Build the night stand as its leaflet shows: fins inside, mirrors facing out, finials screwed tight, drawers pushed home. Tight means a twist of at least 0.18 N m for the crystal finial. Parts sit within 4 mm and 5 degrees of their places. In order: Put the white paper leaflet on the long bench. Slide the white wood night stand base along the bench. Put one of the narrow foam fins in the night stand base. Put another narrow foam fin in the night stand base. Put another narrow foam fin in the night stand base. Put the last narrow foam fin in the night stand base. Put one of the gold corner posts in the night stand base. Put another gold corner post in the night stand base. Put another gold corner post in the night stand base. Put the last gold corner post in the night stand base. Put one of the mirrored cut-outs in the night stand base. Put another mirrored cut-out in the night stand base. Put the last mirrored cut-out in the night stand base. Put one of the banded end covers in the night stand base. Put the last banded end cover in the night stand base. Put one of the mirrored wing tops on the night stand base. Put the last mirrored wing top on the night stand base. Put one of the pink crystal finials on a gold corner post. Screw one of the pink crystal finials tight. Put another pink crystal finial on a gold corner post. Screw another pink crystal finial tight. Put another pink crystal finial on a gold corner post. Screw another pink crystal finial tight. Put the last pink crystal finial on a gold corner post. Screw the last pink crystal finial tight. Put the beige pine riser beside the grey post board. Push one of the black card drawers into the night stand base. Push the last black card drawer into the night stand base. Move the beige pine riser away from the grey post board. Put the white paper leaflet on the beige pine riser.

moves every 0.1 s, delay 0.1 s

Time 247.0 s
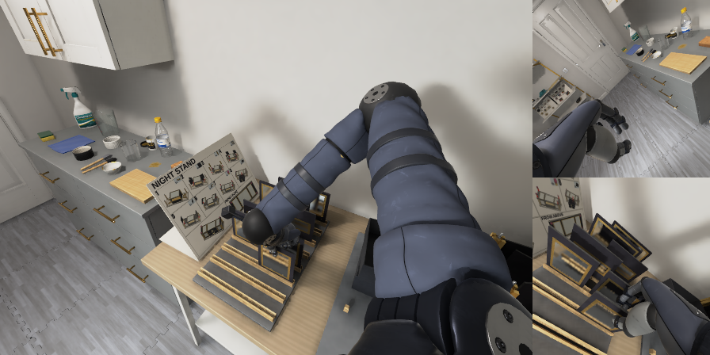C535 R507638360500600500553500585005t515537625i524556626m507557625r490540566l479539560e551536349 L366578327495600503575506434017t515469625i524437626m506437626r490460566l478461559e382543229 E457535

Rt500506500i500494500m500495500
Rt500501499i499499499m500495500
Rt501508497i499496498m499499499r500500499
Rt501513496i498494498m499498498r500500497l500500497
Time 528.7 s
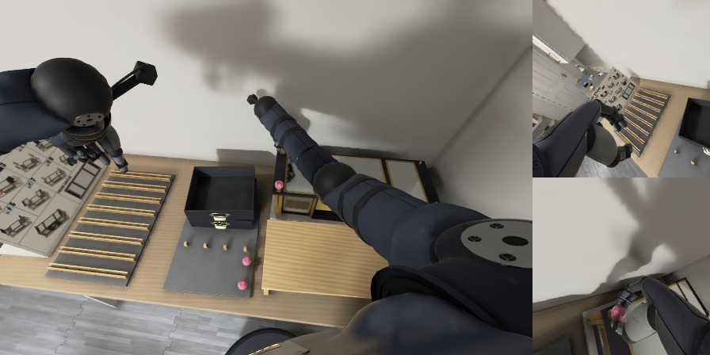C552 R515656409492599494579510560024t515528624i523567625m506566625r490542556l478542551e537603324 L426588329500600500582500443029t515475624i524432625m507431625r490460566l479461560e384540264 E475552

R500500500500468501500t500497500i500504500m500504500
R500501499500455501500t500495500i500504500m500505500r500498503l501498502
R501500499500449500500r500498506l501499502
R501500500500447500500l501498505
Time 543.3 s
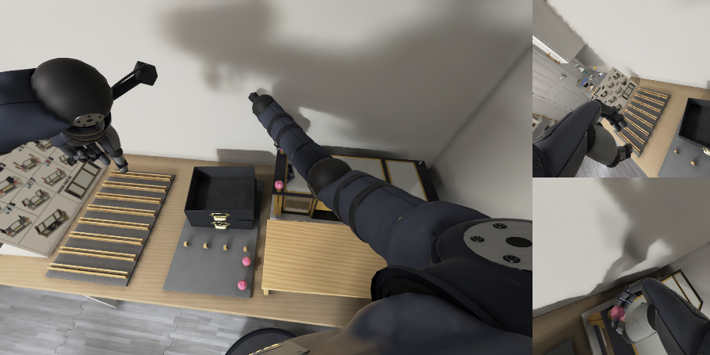C552 R515656409491599495586510550020t514529624i524564625m506564625r490543556l478542551e533599326 L426588329500600500582500443029t515475624i524432625m507431625r490460566l479461560e384540264 E475552

Rt503511497i499494498m500495498
Rt501505499i499497499m500498499
R499499500500499500500t500499500i499500500m500501500
R499499500500493500500t500499500i500502500m500501500
R499500500500485500500t500497500i500503500m500502500
R500500500499470500500t500496500i500504500m500503500
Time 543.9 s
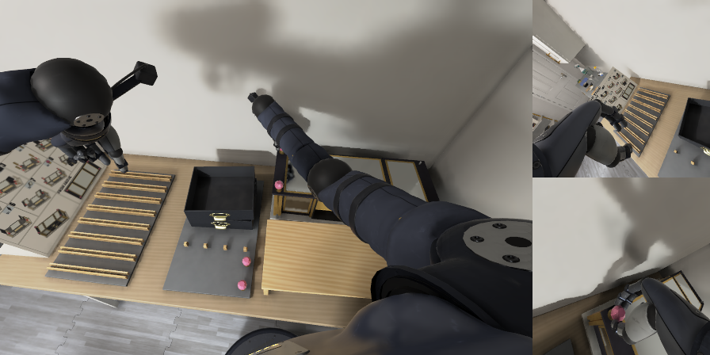C552 R515656409492599494582510556025t514527624i524566625m506567625r490543556l478542551e535602324 L426588329500600500582500443029t515475624i524432625m507431625r490460566l479461560e384540264 E475552

R500501499499454500500t500494500i500506500m500506500r500498503l501498502e540521488
R501501499500446501500t501496500r500498506l501498503
R501500499500445501500m500503500r500500505l500498506
R501499500500445501500r500500503
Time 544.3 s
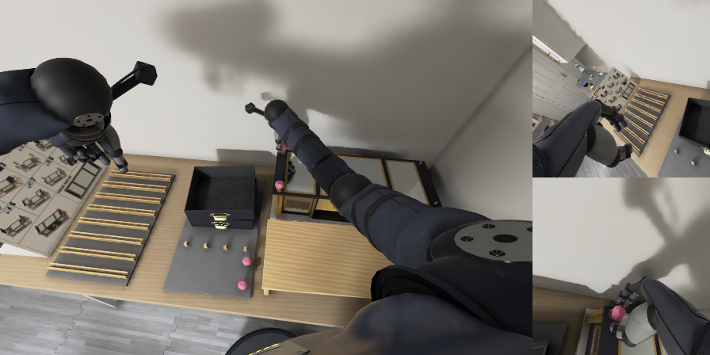C552 R515656409496599490539511591035t514522624i524571625m506572625r490541559l479540553e548608321 L426588329500600500582500443029t515475624i524432625m507431625r490460566l479461560e384540264 E475552

R500500500500445501500r500500502l500500503
R500500500500447501500r500500502l501500502
R500500500500450501500r500500502e515482512
R500500500500452501500r500500502l500500502
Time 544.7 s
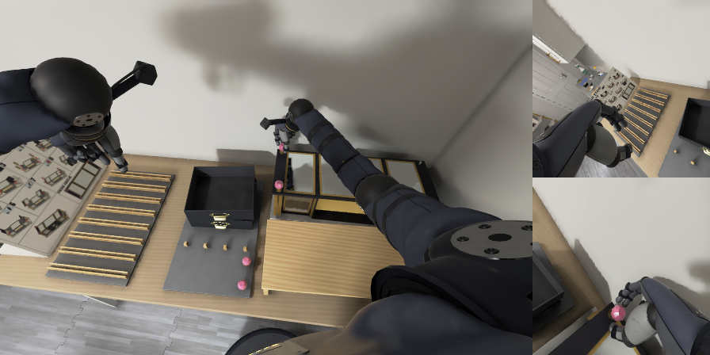C552 R515656408506599490453511588036t515522624i524572625m506573625r490541563l479539558e562604323 L426588329500600500582500443029t515475624i524432625m507431625r490460566l479461560e384540264 E475552

R501500501500452501500l500500501
R501499500499455501500t500505500i500495500m500495500r500499502
R500498500500467501500t500508500i500491500m500491500
R499499500500480501500t501509499i499496499m500496499r500499500l500500499
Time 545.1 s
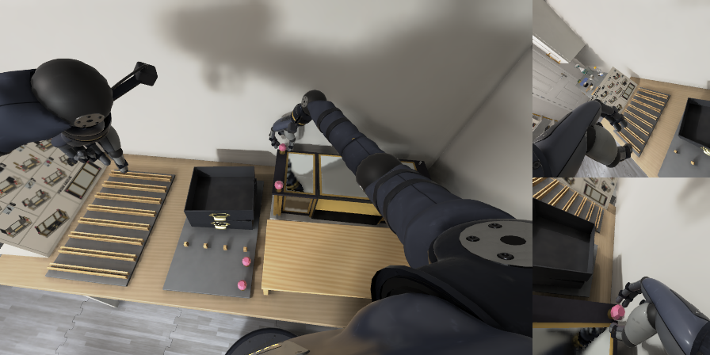C552 R515656409510599495409511540031t515524624i524569625m506570625r490540566l479539559e555595330 L426589329500600500582500443029t515475624i524432625m507431625r490460566l479461560e384540264 E475552

R500500500500491500500t500502500i500497500m500497500r499500500l501500500
R500500499500500500500t500497500i500500501m500496500
R500500500500510500500i500501501m500497501l500500501
R501500500500520500500t500502500i500498500m501500500
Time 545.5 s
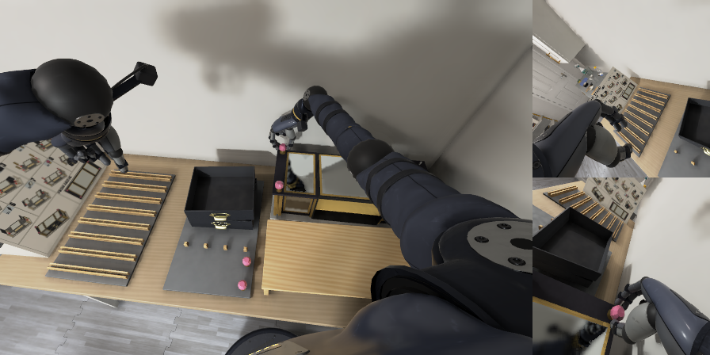C552 R515656409510599497405510529025t515526624i524567626m506565625r490540566l479539559e554593332 L426589329500600500582500443029t515475624i524432625m507431625r490460566l479461560e384540264 E475552

R501500499500533500500t501512498i499493498m500496498r501500498l500500499
R501500499500543500500t501516496i499491497m500494497r501500497l501500497e518525480
R501500499500548500500t502515496m499492497
R500500500500549500500t503517495i499491497m499490496r500500497l501501497
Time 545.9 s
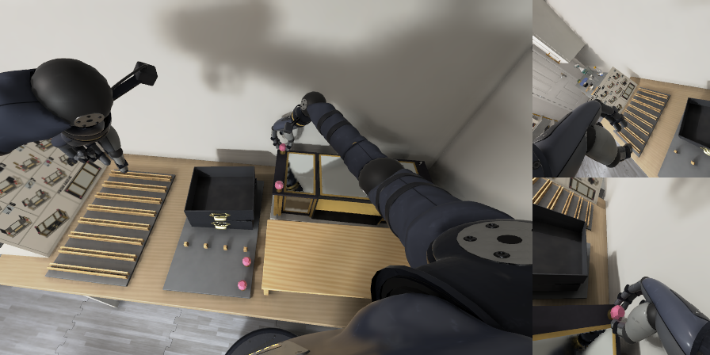C552 R515657409507599492433511574022t514529624i524565625m506565625r490540564l479539558e562603323 L426589329500600499582500443029t515475624i524432625m507431625r490460566l479461560e384540264 E475552

R500500500500550500500t503519494i499489497m499488495r500500497
R500500500500553500500t503523492i498488496m500487495r500500497l500500498
R500499500500556499500t504526491i498487496m500486494r500500497l500500498
R500499500500556499500t504529489i497486495m499485494l500500498
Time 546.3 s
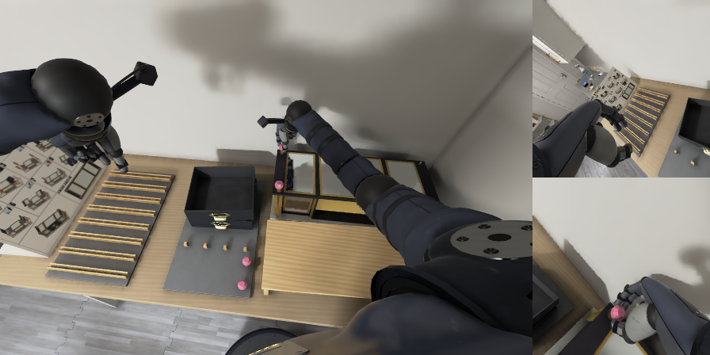C552 R515657409499599489503511599021t514529624i524564625m506565625r490540560l479540555e555608320 L426589329500600500582500443029t515475624i524432625m507431625r490460566l479461560e384540264 E475552

R500499500500556499500t504528489i498486495r500501497l500501498
R500499500499556499500t504527490i498487496m499487494l500501498
R499499499499547499500t504526490i498488496
R499499499500531499500t504524491i498489496m501489495r499501499l500501499
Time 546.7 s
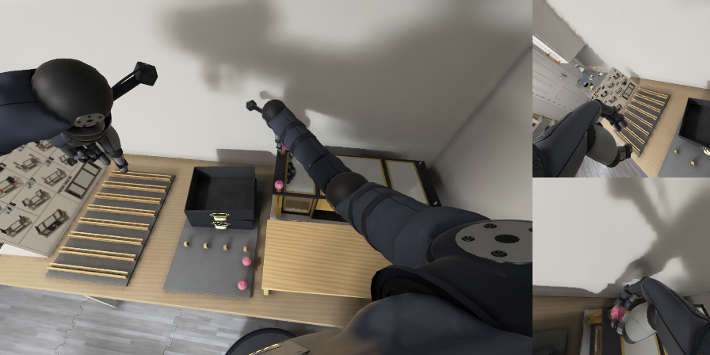C552 R515657409492599493574511566020t514529624i524564625m505564625r491541557l478541552e537603324 L426589329500600500582500443029t515475624i524432625m507431625r490460566l479461560e384540264 E475552

R499499500500516499500t504522492l500501499
R500499500499506500500r499501499
Rt505521493i498490497m500489496r500502499
R499499500
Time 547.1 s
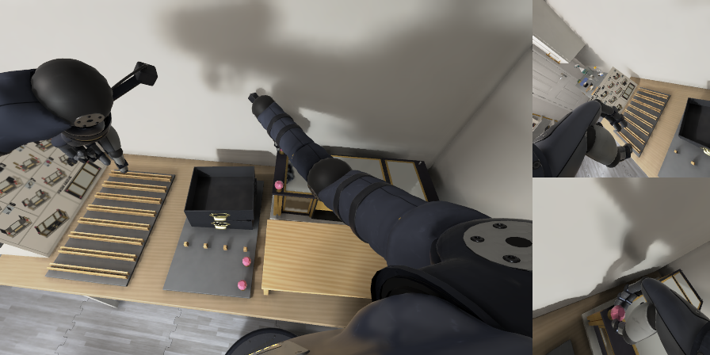C552 R515657409491599495586510549020t513529624i524563625m506564625r490542556l478542551e533599326 L426589329500600500582500443029t515475624i524432625m507431625r490460566l479461560e384540264 E475552

hold
R499499500500500500500t504520494i498491497m500490496
Rt502510498i499495499m500495498
Rt500499500i501500500m500499500
R499499500500494500500t500499500i500502500m500501500
R499499500500487500500t500498500i500503500m500502500
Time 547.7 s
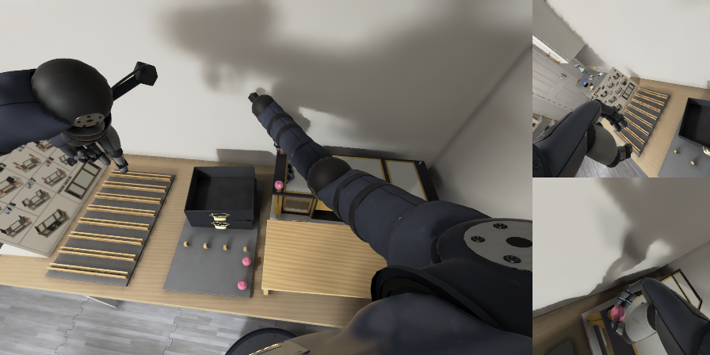C552 R515656409491599495586510550023t513527624i525565625m506566625r490543556l478542551e533600326 L426589329500600500582500443029t515475624i524432625m507431625r490460566l479461560e384540264 E475552

R499500500500473500500t500497500i499504500m500503500
R500501500500457500500t501494500i500505500m500506500r500498502l500499502e538521488
R501501499499448501500i500504500r500499503l500499503
R501500499499445501500i500503500r500498506l501498506
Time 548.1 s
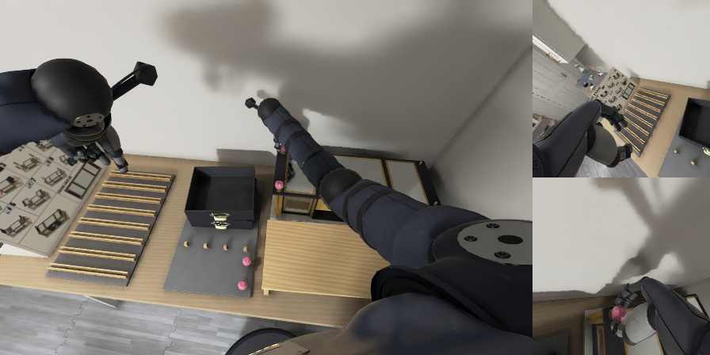C552 R515656409494599492561510579031t514524624i524569625m506570626r490543556l478542551e543606322 L426589329500600500582500443029t515475624i524432625m507431625r490460566l479461560e384540264 E475552

R501500500500444501500r500499504l500499504
R500500500500444501500m500499500l500500503
R500500500500446501500m500499500r500500502l500500502
R500500500500449501500e518484511
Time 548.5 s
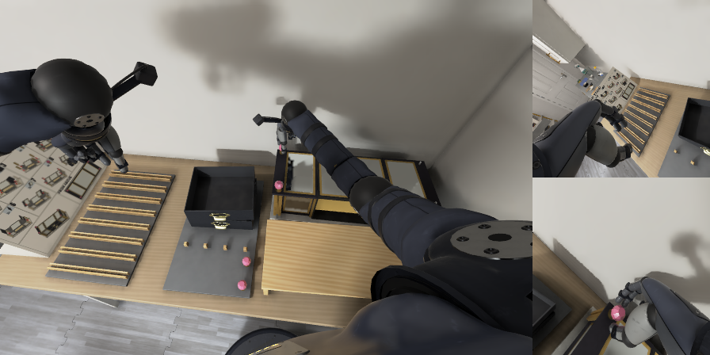C552 R514657408503599489474512596037t514521624i524572625m506573626r490541562l478540557e560606321 L426589329500600500582500443029t515475624i524432625m507431625r490460566l479461560e383540264 E475552

R501499500500452501500r500500502
R502499501500453501500r500500502l501500501
R501499501500455501500t501503500i500497500m500496500r500499503l501499501
R499500500500464501500t501511500i500489500m500489500
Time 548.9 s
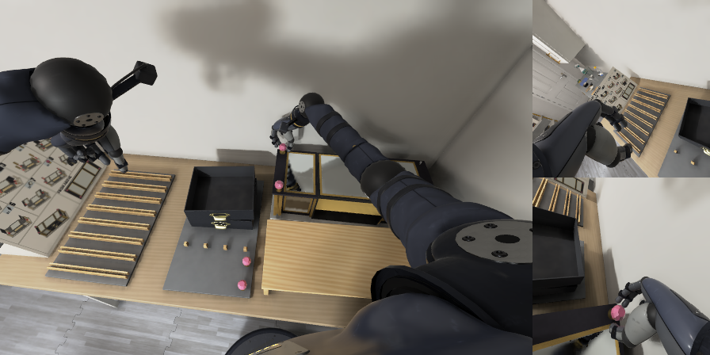C552 R515656409509599494418511555036t514521624i524572625m506572626r490541565l479540559e558597328 L426588329500600500582500443029t515475624i524432625m507431625r490460566l479461560e384540264 E475552

R499500500500476501500t501506500i499497500m500497499r500500501
R500500499500488500500t500500501i499498500m500498500
R501499499500497500500t500506499i499495499m500496499
R501499500500507500500t501518494i499488497m500489496r500500497l500501498
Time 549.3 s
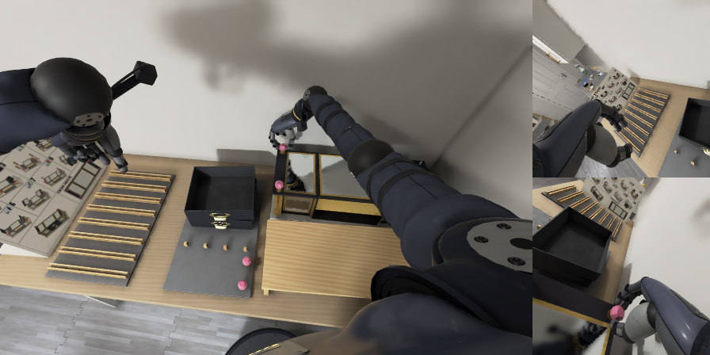C552 R515656409510599497405511528026t516526625i523567626m506566625r490540566l479539559e554592332 L426588329500600500582500443029t515475624i524432625m507431625r490460566l479461560e384540264 E475552

R501500500500516500500t503529489i498484495m499484494l501500497
R501500500500529500500t503528489i498485495m499485494r500500497l501500497
R501499500500540500500i498485495m499485494r500500497l501500498
R501499500500546500500t503526490m500486494r500500497l500500498
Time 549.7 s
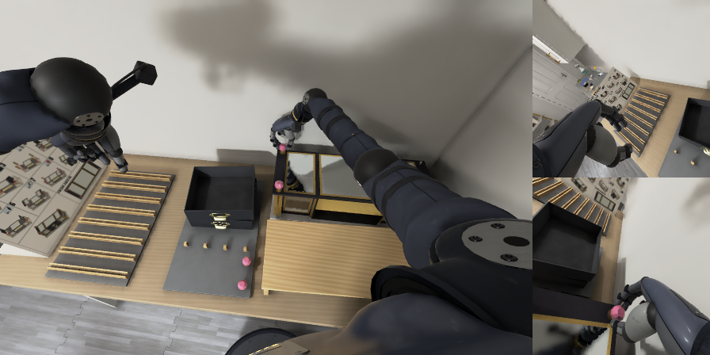C552 R515656409509599494418511557020t515529624i524564625m506563625r490540563l479539556e561600326 L426588329500600500582500443029t515475624i524432625m507431625r490460566l479461560e384540264 E475552

R500500500500548500500t502524491i498486495m500487494r500500497l500500498e504518485
R500500499500549500500t502522492i497487496m500488495r500500497l500500498
R500500499500552500500t502521493i497488496l500501498
R500500499499555499500t502519494i498489497m499489496r500501498l500501498
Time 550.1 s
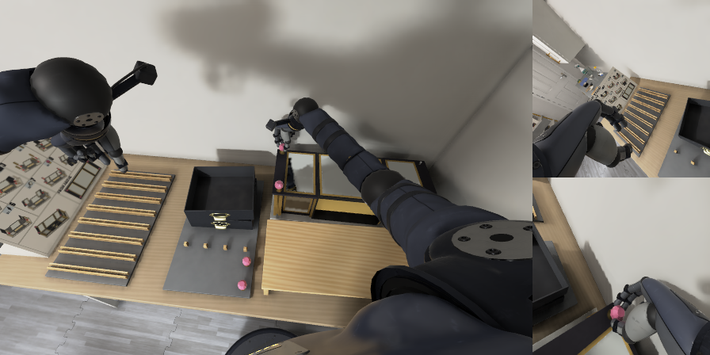C552 R515656409502599490475510596020t515529624i524564625m507563625r490540559l479539554e560607321 L426588329500600499582500443029t515475624i524432625m507431625r490460566l479461560e384540264 E475552

R500499499499557499500i498489497m499490496
R500500499499558499500t502518494r499501498l500501499
R499500499500558499500i498490497r499501499l500501499
R499499499500557499500t502517495
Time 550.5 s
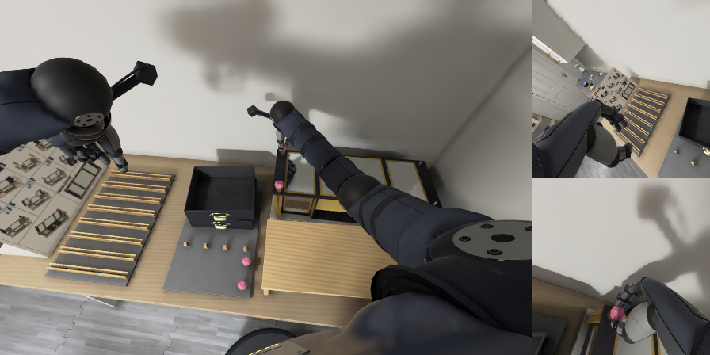C552 R515656409494599491555511583020t515528624i524564625m506563625r490541557l478541552e543605323 L426588329500600500582500443029t515475624i524432625m507431625r490460566l479461560e384540264 E475552

R499499499499544499500t502518495m500491497r500502499l500501499
R499499499499527500500
R499499499499513500500
hold
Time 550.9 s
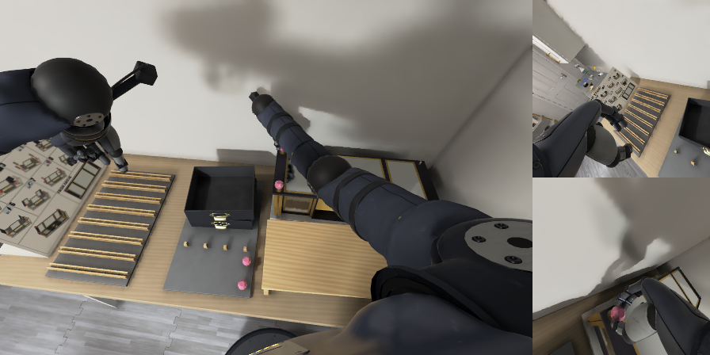C552 R515656409491599496590510542020t514528624i524563625m506563625r490543556l478542551e531597327 L426588329500600500582500443029t515475624i524432625m507431625r490460566l479461560e384540264 E475552

Ri498491497
Rt503517495
hold
Ri499491497
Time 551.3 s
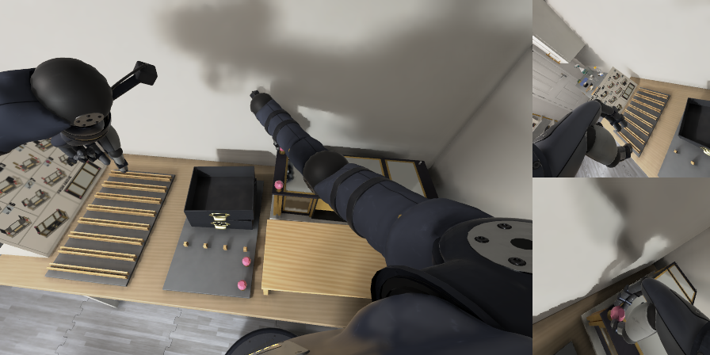C552 R515656409491599495591510540021t515528624i524564625m506563625r490543556l478542551e530596327 L426588329500600500582500443029t515475624i524432625m507431625r490460566l479461560e384540264 E475552

hold
Rt502509498i499495499m500495498
Rt500501500i499500500m500499500
R498500500500496500500t500499500i499501500m500501500
R498500500500488500500t500498500i500502500m500502500
R499500500500476501500t500496500i500503500m500503500
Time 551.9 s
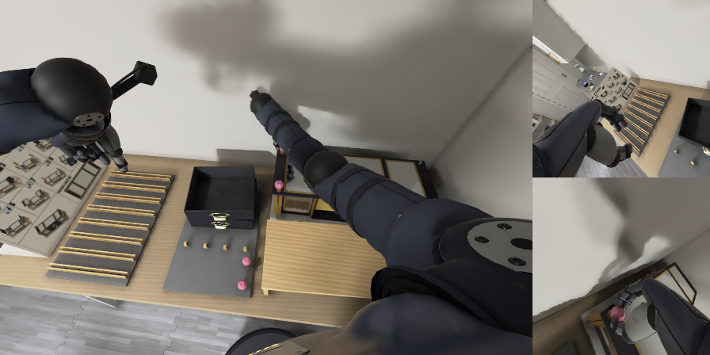C552 R515656409491599495589510544024t515527624i524566626m506565626r490543556l478542551e532598327 L426588329500600500582500443029t515475624i524432625m507431625r490460566l479461560e384540264 E475552

R500501500500459501500t500493500i500506500m500507500r500499502l500499501e539527486
R500501500500446500500t500496500i500506499m500507499l500498504
R500501499500442500500t500498500i500504500r500498506l501497504
R501500499500442501500i500501500m500501500r500499504l501499505
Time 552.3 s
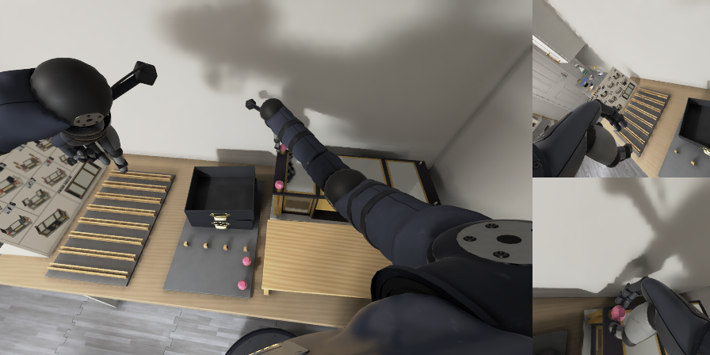C552 R514656409496599490545511589036t515521624i524572625m506573625r490542558l478540553e550607321 L426588329500600500582500443029t515475624i524432625m507431625r490460566l479461560e384540264 E475552

R501500500500443501500
R500500500500445501500r500500502l500500503
R500500500500448501500r500500502
R501500501500451501500r500500502l500500502e512481513
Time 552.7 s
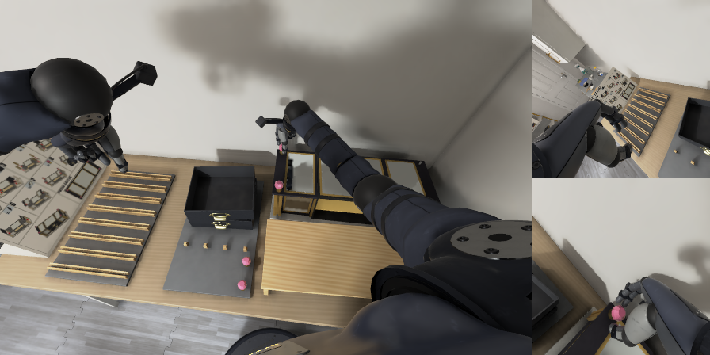C552 R515657408504599490465511593037t515521624i524572626m506573626r490541563l478539558e561605322 L426588329500600500582500443029t515475624i524432625m507431625r490460566l479461560e384540264 E475552

R501499501500452501500r500500502
R502499501500453501500r500500502l501500501
R500500500500459501500t500508500i500492500m500492500r500499502
R500499500500470501500t500503500i500498500m500498500
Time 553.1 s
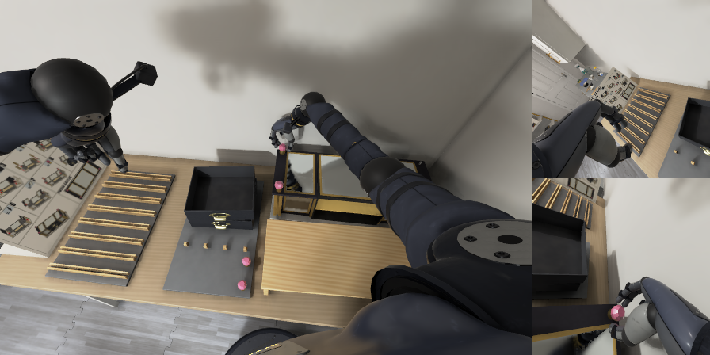C552 R515657409509599494417511555037t515521624i524572626m506573626r490541565l478539559e560598327 L426588329500600500582500443029t515475624i524432625m507431625r490460566l479461560e384540264 E475552

R500499499500482500500t501513497i499493498m500493497r500500499l500500499
Rt500504500i500494500m500494500r500501500l500499500
R500500500500503500500t500498500i500496500m500496500r500500501
R500500500500512500500t500504499i500499500m500499500r500500501
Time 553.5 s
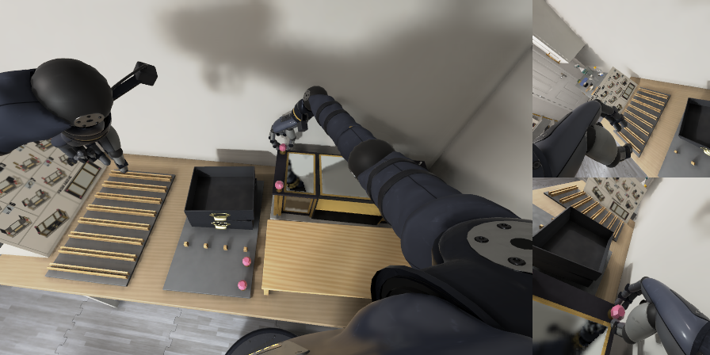C552 R515657409510599497405511528023t515528624i523566625m506566625r490540565l479539559e554592332 L426589329500600500582500443029t515475624i524432625m507431625r490460566l479461560e384540264 E475552

R501501499500522500500t502519494i499495498m500495497r500500497l500501498
R501500500500535500500t504530489i498490496m500490495l501500497
R500500500500544500500t504530488i498488495m499488494r500500497l501501497e517523481
R500500500500548500500t504530488i498485495m499486494r500500497l501501497
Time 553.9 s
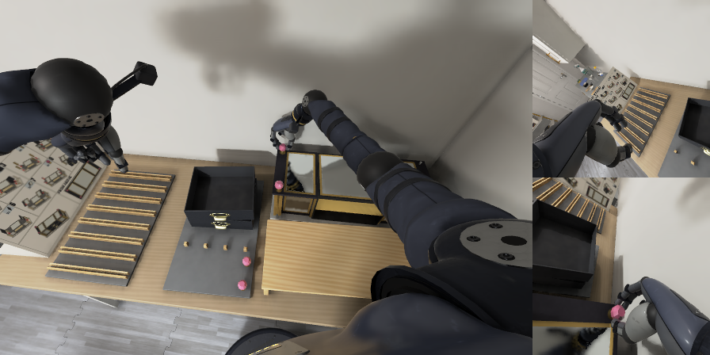C552 R515657409509599494418511557021t515529623i523565625m506566625r490540564l479539558e560599327 L426589329500600500582500443029t515475624i524432625m507431625r490460566l479461560e384540264 E475552

R500499500500549500500m499485494r500500497
R499499501500551500500t504529489r500500497l500500498
R499500501500553500500t504528489r500500497l500500498
R500500500500555500500
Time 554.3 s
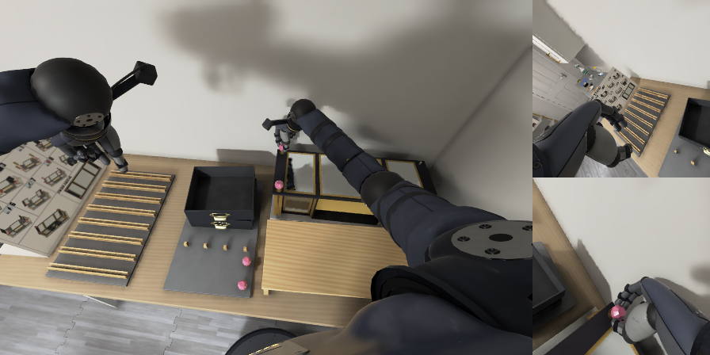C552 R515657408502599489476511597020t515530624i523565625m506565624r490540560l479540555e561606321 L426588329500600500582500443029t515475624i524432625m507431625r490460566l479461560e384540264 E475552

R500499500500555499500t504528489i498487496m500487495r500501498l500501498
R500499501499556499500
R500499500499555499500t504527490r499501498
R500499500500543499500
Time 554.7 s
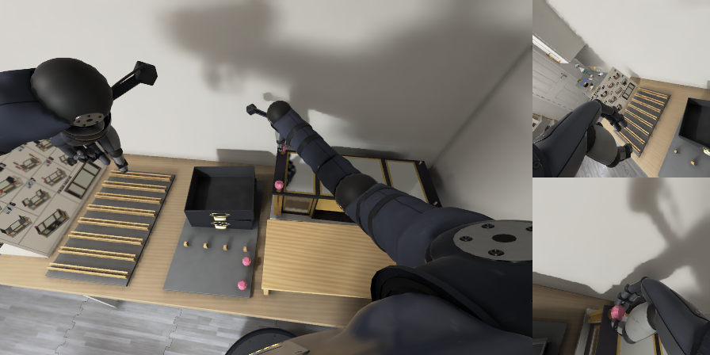C552 R515657409493599492562511578020t514530624i523565625m506565625r490541558l479541552e541604323 L426588329500600500582500443029t515475624i524432625m507431625r490460566l479461560e384540264 E475552

R500499500500528499500t505526490i498488496m500487495r500501499l500501499
R500499499499514500500
R500499499499505500500t507525491i499489497r500502499
Rm499487495
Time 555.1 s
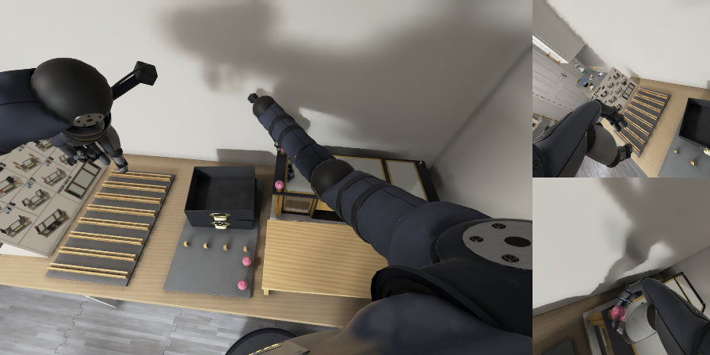C552 R515657409491599495585510551020t513530624i523564625m506566625r490542556l478542551e534600326 L426588329500600500582500443029t515475624i524432625m507431625r490460566l479461560e384540264 E475552

hold
Rt505521493i498491497m499489496
Rt502509498i499496499m500495499
R500500500500499500500t500499500i500501500m501500500
R500500500500493500500t500498500i500502500m501502500
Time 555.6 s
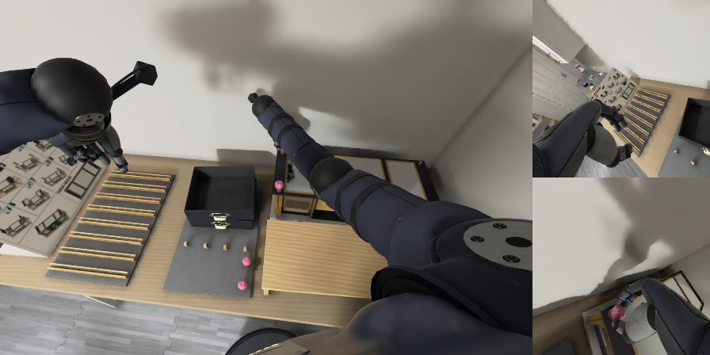C552 R515656409491599495585510551022t513529624i524565625m506566625r490543556l478542551e534600326 L426588329500600500582500443029t515475624i524432625m507431625r490460566l479461560e384540264 E475552

R500500499500485500500t500498500i500503500m500503500
R500500500499470500500t500497500i500504500m500504500
R500501500499455500500t501494500i500505500m500505500r500500503l500499503e540518489
R501500500500447501500m500503500r500498506
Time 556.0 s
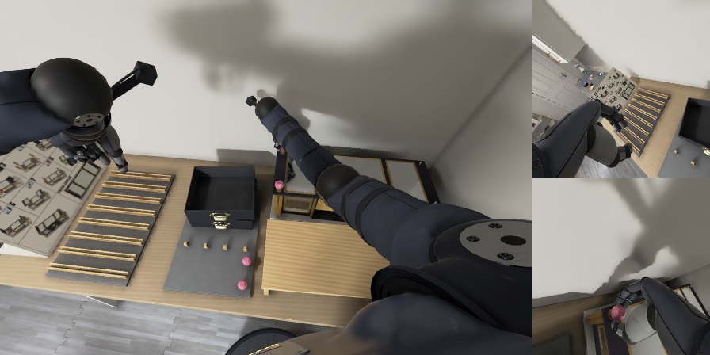C552 R515656409494599491564511576029t513526624i524569625m506570625r490543556l478542551e545606323 L426588329500600500582500443029t515475624i524432625m507431625r490460566l479461560e384540264 E475552

R501500499500445501500r500499503l501498506
R500500499500445501500r500498505l500499503
R499500500500445501500r500499505l500500503
R499500500500447501500l500500502e522486508
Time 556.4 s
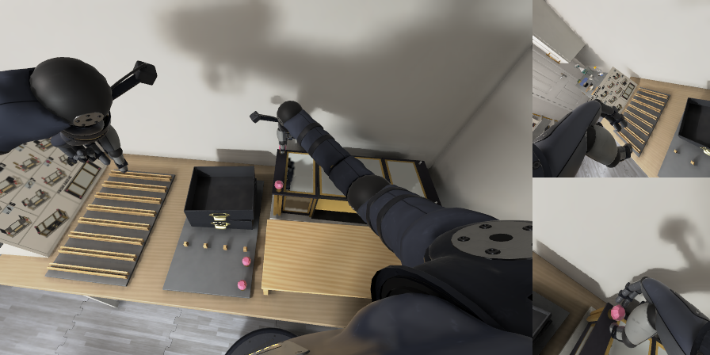C552 R515657408502599489489511599036t514521624i524572625m506572625r490541562l478540556e559606321 L426588329500600500582500443029t515475624i524432625m507431625r490460566l479461560e383540264 E475552

R500499501500450501500t501500501
R501499501500453501500r500500501
R501499500500454501500l501500501
R500499500500457501500t500505500i500495500m500495500l501499501
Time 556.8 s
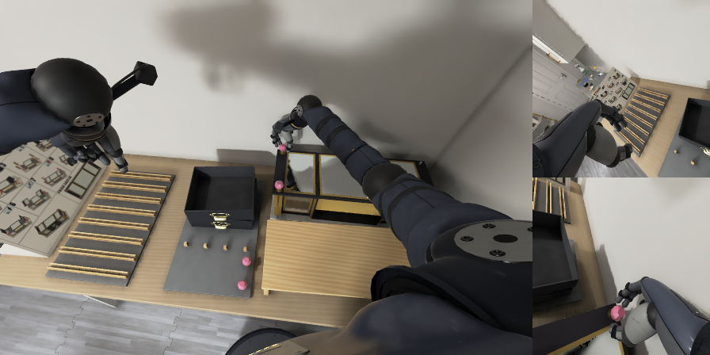C552 R515657409509599493426511566036t515521625i524572625m506572625r490541565l478540558e561599327 L426588329500600500582500443029t515475624i524432625m507431625r490460566l479461560e384540264 E475552

R499499500500467501500t500506500i500489500m500489500
R499500500500478501500t500506500i500495500m500495500
Rt500506500i499499500m500495500
R501500499500499500500t500501500i499498500m500499500
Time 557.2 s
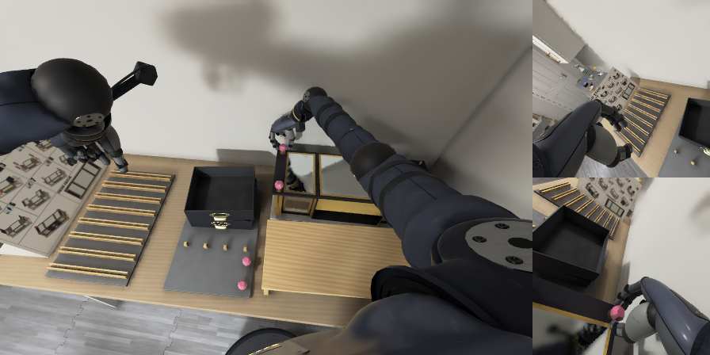C552 R515657409510599497405510529024t515526625i524566626m506565625r490541566l479539559e554592332 L426589329500600500582500443029t515475624i524432625m507431625r490460566l479461560e384540264 E475552

R501499499500508499500t501512497i499492498m500494498r500500499l500500499
R501500500500518500500t502521493i499487496m500489495r500500497l500500497
R500500500500533500500t502517495i499490497m500490496l501500497e514528480
R501500500500545500500r500500497e508534474
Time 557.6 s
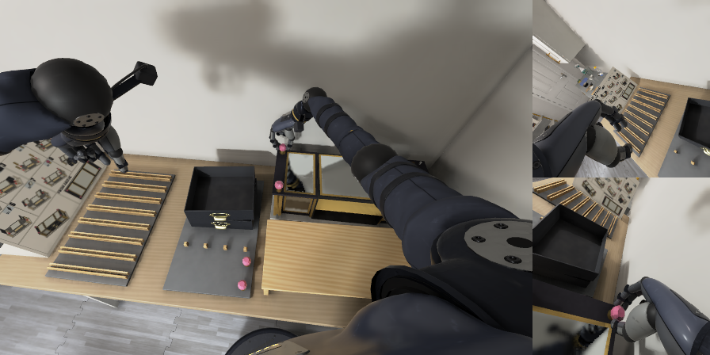C552 R515657409509599495412511546020t514529624i525564625m507564625r490541564l479539557e558599327 L426588329500600499582500443029t515475624i524432625m507431625r490460566l479461560e384540264 E475552

R501500500500550500500t504517494r500500497l501501498
R501500500500551499500t506518494i498491497m499490496l500500498
R501500500500553499500t507518494m499489495r500500497l500500498
R501499500500556499500t509518494l500500498
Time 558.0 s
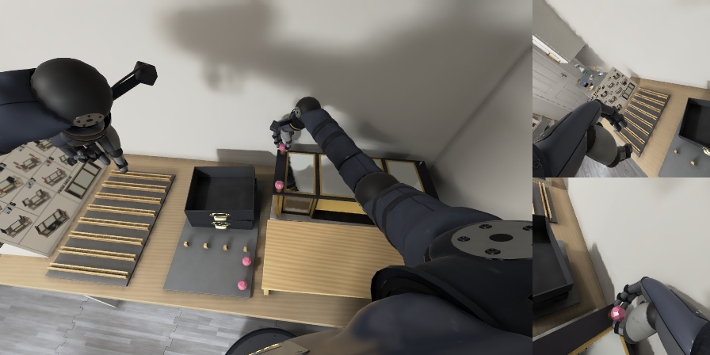C552 R515657409504599490465511593020t510529624i525563625m507565625r490540561l479539555e557608320 L426589329500600500582500443029t515475624i524432625m507431625r490460566l479461560e384540264 E475552

R501499499500558499500r500501497l500501498
R500499499500559499500t512519494i498491497m498488495
R499499499500551499500t513520494i497490497r499501498l500501499
R500499499500535499500t514519494r499501498l500501499
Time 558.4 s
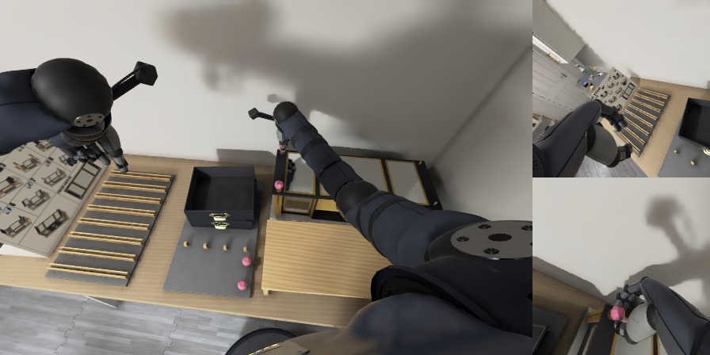C552 R514657409494599491545511589019t509530623i525562625m506565625r490541558l479540552e543608320 L426588329500600499582500443029t515475624i524432625m507431625r490460566l479461560e384540264 E475552

R500499499500519499500t514520494m500488495
R501499499499508499500
Rt516519494m500487495r500501499l500501499
hold
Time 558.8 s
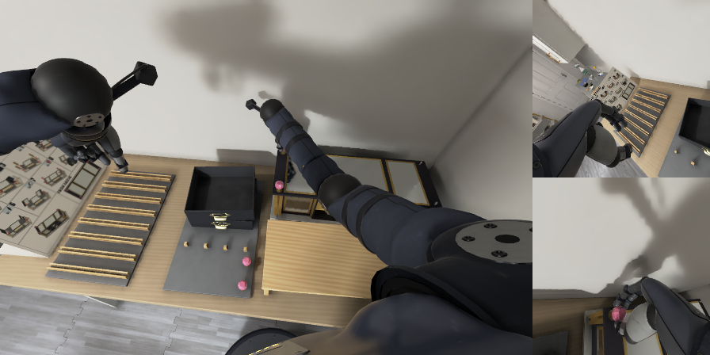C552 R514657409493599492565511575019t508530623i525562625m507565625r490542556l478541551e539606321 L426589329500600499582500443029t515475624i524432625m507431625r490460566l479461560e384540264 E475552

hold
hold
hold
hold
